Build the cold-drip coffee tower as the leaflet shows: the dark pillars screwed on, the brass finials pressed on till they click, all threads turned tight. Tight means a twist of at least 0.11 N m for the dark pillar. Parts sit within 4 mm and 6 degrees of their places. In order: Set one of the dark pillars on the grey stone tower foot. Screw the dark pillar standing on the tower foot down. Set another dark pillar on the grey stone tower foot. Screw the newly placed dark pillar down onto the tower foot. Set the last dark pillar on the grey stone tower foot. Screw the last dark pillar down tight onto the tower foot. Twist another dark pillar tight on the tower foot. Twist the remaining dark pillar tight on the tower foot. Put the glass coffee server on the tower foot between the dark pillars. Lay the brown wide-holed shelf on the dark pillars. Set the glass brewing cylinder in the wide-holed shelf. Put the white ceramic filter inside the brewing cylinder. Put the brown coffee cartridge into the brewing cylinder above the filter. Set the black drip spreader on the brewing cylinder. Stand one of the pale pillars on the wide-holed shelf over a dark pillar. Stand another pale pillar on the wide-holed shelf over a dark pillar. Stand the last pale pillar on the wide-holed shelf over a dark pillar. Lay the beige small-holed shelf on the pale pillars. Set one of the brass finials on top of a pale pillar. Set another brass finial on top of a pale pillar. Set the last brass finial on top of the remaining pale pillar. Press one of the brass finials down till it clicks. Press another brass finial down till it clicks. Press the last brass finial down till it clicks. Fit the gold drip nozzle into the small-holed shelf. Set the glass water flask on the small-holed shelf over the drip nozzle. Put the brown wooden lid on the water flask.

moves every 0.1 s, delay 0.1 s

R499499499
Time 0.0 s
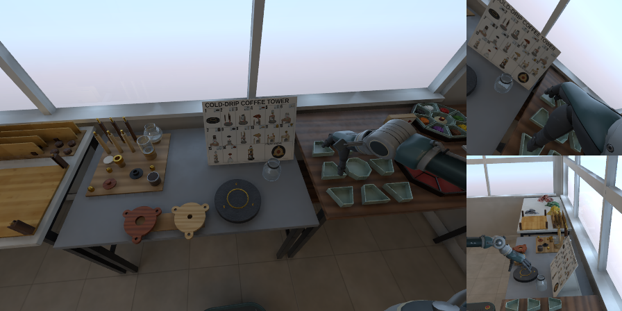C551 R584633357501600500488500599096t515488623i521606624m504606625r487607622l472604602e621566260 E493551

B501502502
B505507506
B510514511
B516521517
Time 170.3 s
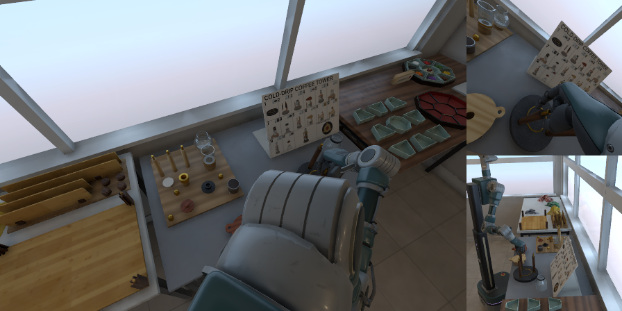C553 R585657353502600501469500595002t502533625i528555625m507545570r490542562l478540556e556628260 E439553

R499500500t513510498i494489496
hold
Rt513510497
Ri495489495
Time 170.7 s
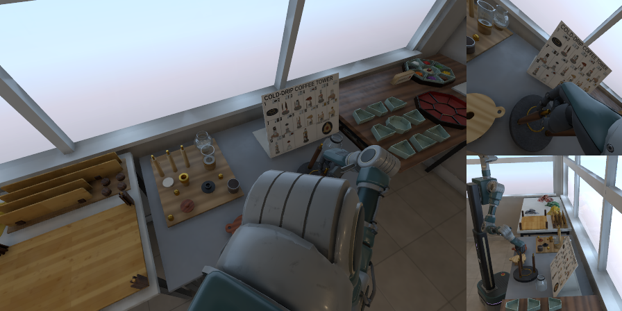C553 R585657353502600501469500595002t506533625i525554626m507545570r490542562l478540556e556628261 E439553

Rt513513496
Ri495488494
Rt512515495i496487494
hold
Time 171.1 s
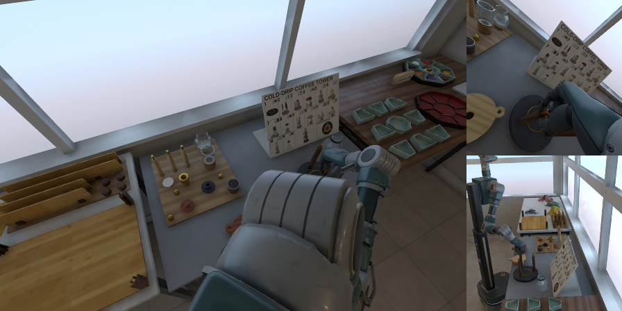C553 R585657353502600501469500595006t510530625i521557626m507545570r490542562l478540556e556627261 E439553

Rt510517495i498486495
Rt505500499i497502500
Rt504498499i498505500
Rt502496500i499505500
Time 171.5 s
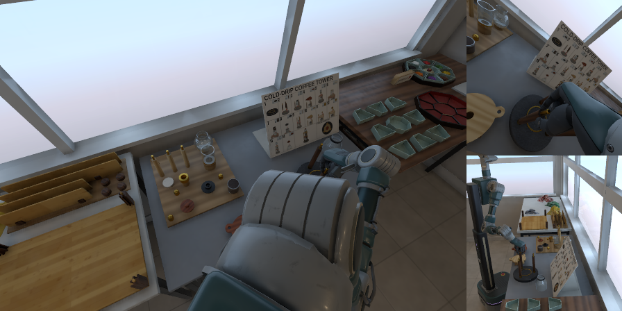C553 R585657353502600501469500595009t515528625i516560626m507545570r490542562l478540556e556627260 E439553

Rt498497500i502504500
Rt491500500i507501500
Rt486504500i512497500
Rt486507500i512494500
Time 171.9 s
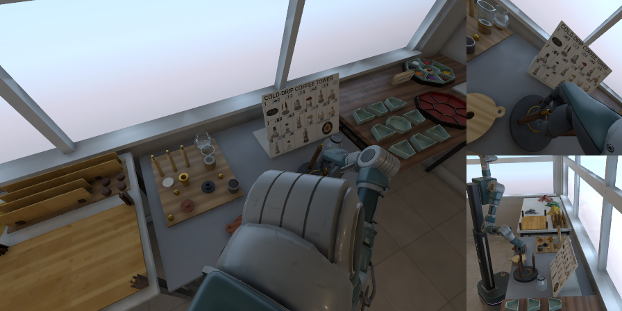C553 R585657353502600501469500595014t511526624i520563626m507545570r490542562l478540556e556628260 E439553

Rt494508500i507492499
Rt504511499i499489498
Rt510514498i493485496
Rt511514497i492486495
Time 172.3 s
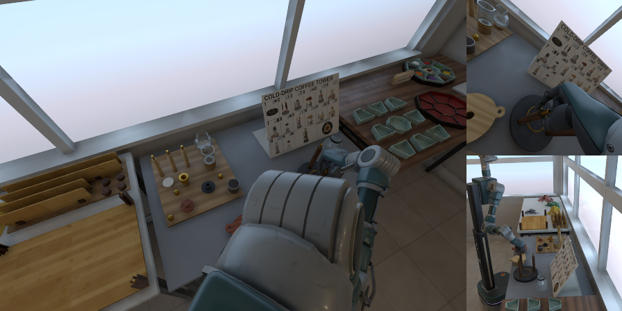C553 R585657353502600501469500595000t503534624i528554625m507545570r490542562l478540556e556628260 E439553

Rt512509499i494490496
Rt513509498
Rt513511497
Rt513512496i496489494
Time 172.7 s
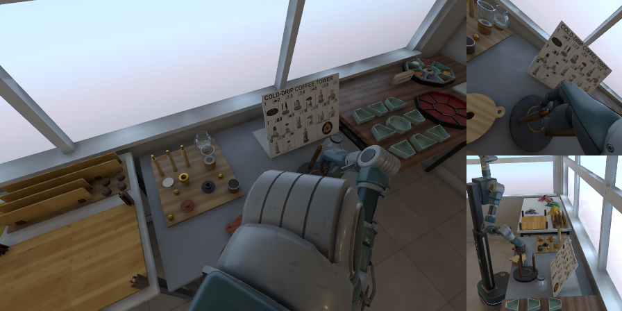C553 R585657353502600501469500595003t506532625i524555626m507545570r490542562l478540556e556627261 E439553

Rt513513496i495488494
Rt513514495i495487494
Rt511516495i496486495
Rt510517495
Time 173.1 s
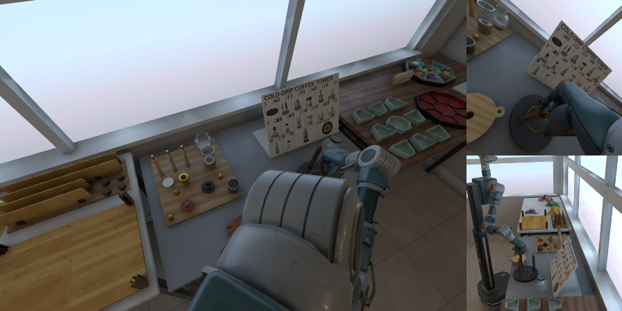C553 R585657353502600501469500595007t511530625i519558626m507545570r490542562l478540556e556628260 E439553

hold
Rt503498500i498503500
Rt503496499i499505499
Rt500496499
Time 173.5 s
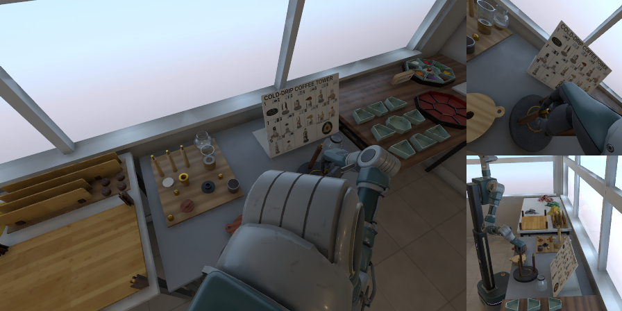C553 R585657353502600501469500595009t516528625i516560626m507545570r490542562l478540556e556628260 E439553

Rt494498500i505503500
Rt488502500i510499500
Rt486506500i513495500
Rt490508500i509493500
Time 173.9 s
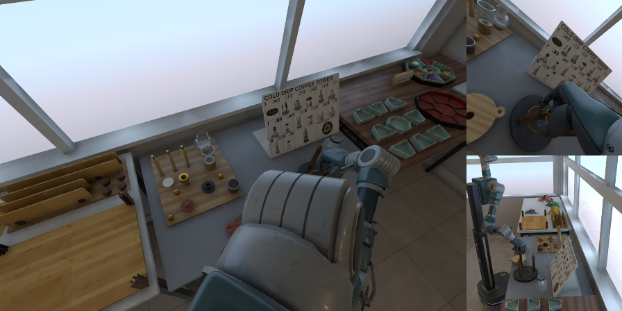C553 R585657353502600501469500595012t508526625i523562626m507545570r490542562l478540556e556628260 E439553

Rt499510500i502491499
Rt508513499i495487497
Rt512514498i492485495
Rt513509498i494489496
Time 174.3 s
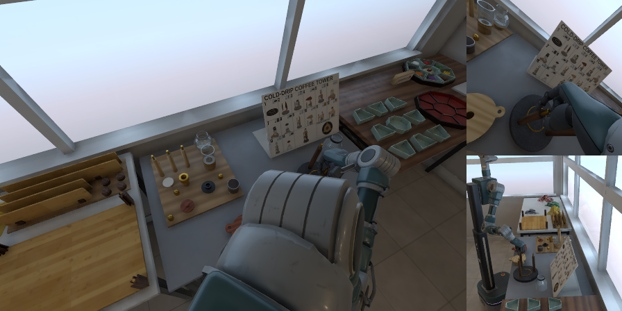C553 R585657353502600501469500595000t504535625i527554625m507545570r490542562l478540556e556628260 E439553

Rt513509498
hold
Rt513512497i495489495
Rt513513496i494489494
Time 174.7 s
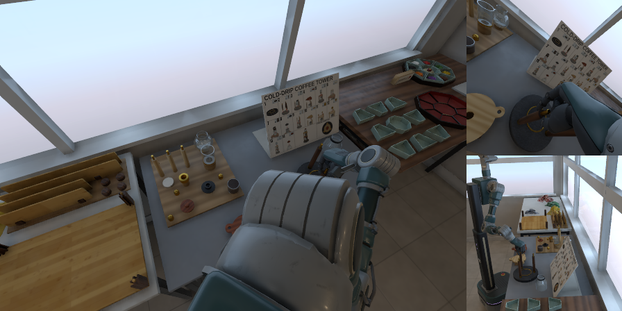C553 R585657353502600501469500595003t506532625i525555626m507545570r490542562l478540556e556627260 E439553

Rt513514495i494488494
Rt512514495
Rt510516495
Ri500485495
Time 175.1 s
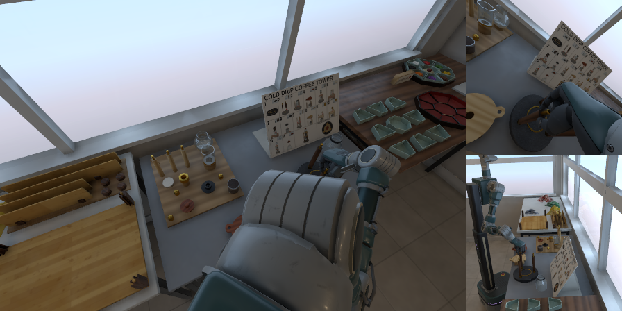C553 R585657353502600501469500595007t514530625i517558626m507545570r490542562l478540556e556628260 E439553

Rt502500499i498502500
Rt502496499i499505500
hold
Rt497497500i503503500
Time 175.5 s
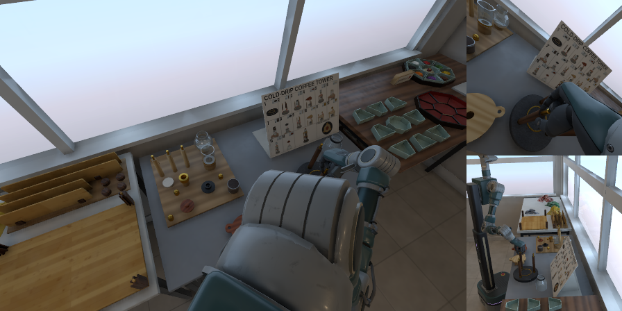C553 R585657353502600501469500595011t516527624i515561626m507545570r490542562l478540556e556628260 E439553

Rt490500500i508500500
Rt486504500i512496500
Rt487507500i511494500
Rt495509500i505492499
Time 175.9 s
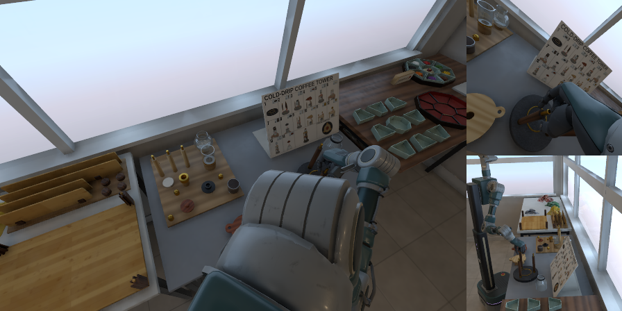C553 R585657353502600501469500595011t505527624i525561626m507545570r490542562l478540556e556628260 E439553

Rt504512499i497489497
Rt511515498i493485495
Rt514510499
Ri495490497
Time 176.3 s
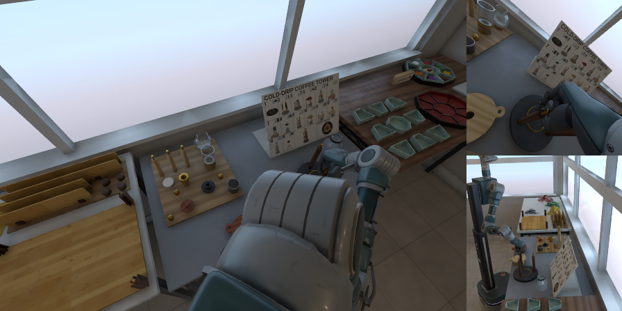C553 R585657353502600501469500595000t504535624i527554625m507545570r490542562l478540556e556628260 E439553

Rt513510498i495490496
Rt512511497i494489495
Rt512512496
Rt513513495i495488494
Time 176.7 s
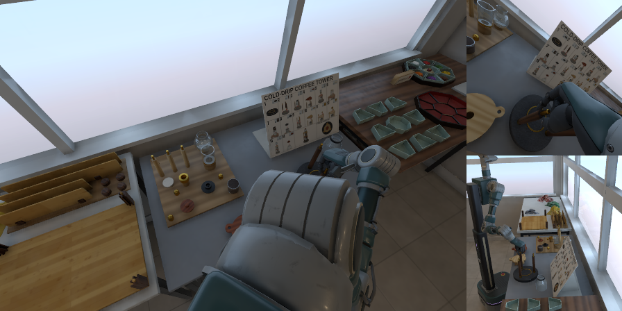C553 R585657353502600501469500595004t507532625i523556626m507545570r490542562l478540556e556627260 E439553

Rt513515495i496487494
Ri496487494
Rt511517495
Rt505500499i498501500
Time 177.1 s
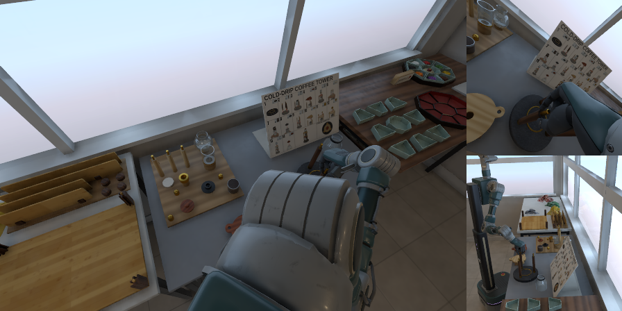C553 R585657353502600501469500595007t513529625i517558626m507545570r490542562l478540556e556628260 E439553

Rt504498499i500504500
Rt502496499i499505500
Rt500497500i501504500
Rt493499500i506501500
